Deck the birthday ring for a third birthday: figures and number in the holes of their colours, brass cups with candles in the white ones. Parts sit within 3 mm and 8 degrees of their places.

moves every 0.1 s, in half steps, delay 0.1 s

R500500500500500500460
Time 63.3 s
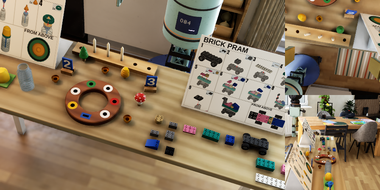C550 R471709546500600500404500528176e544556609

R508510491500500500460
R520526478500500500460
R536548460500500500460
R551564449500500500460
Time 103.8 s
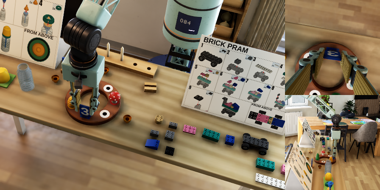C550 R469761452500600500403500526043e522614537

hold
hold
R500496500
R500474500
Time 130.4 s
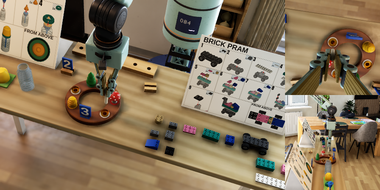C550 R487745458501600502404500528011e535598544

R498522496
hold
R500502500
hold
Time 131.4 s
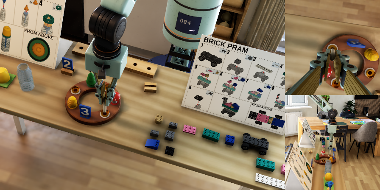C550 R487751455500600500404500528011e534601542

R500510500
R500510500
R500510500
R500510500
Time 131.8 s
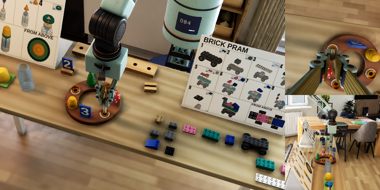C550 R487753455500600500404500528011e533602541

R500510500
R500510500
R500510500
R500510500
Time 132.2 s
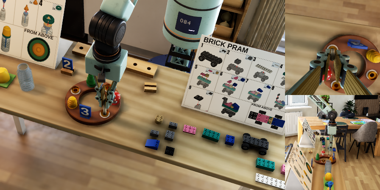C550 R487755455500600500404500528011e533603540

R500510500
R499512499
R500508500
hold
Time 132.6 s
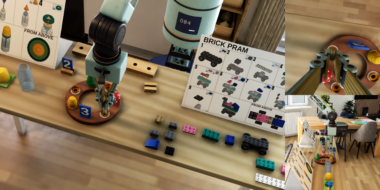C550 R487757455500600500404500528011e533604539

hold
R500500500500500500513
hold
hold
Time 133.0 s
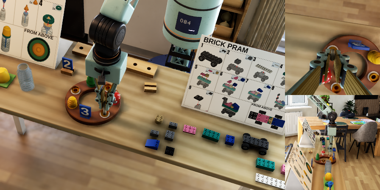C550 R487758455500600500404500528013e533604539

hold
R500498500
R500480500
R499454501
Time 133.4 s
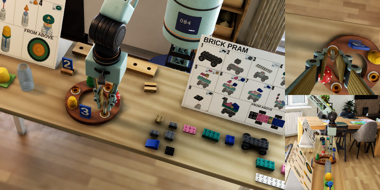C550 R487758455500600500404500528024e532604539

R497428519
R492416539500500500504
R487428569
R481450590501500499500
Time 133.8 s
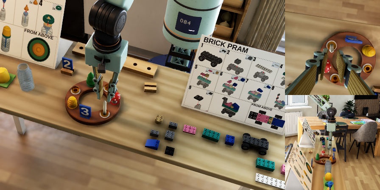C550 R486745459499600500404499528024e535596546

R478472606
R478482609
R478492609
R478498612
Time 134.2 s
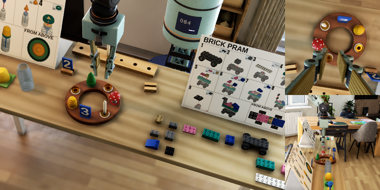C550 R481737482500600498404500528028e534581565

R477504613
R478506612
R477510610
R478512612
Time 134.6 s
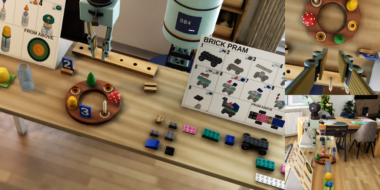C550 R477737503500600498404500528028e533575574

R477516610
R478520609
R479522602
R481524590
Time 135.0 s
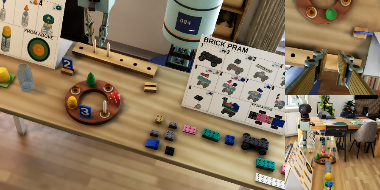C550 R473740526500600498404501528028e530570586

R488524564
R493522542
R496514520
hold
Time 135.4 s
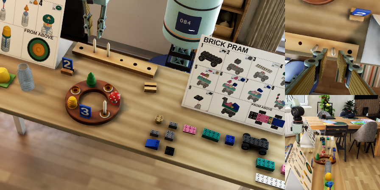C550 R470745540500600499404501528028e526569592

hold
hold
R500518500
R500534500
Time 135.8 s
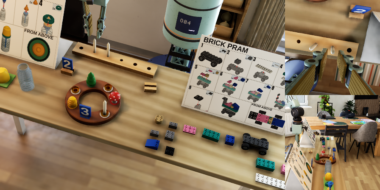C550 R470745541500600500404500528028e526570591

R500550500
R500550500
R500542500
R500530500500500500492
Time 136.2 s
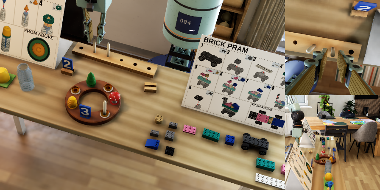C550 R470754541500600500404500528028e521574587

R501516501
hold
R500502500
R500500500499500501488
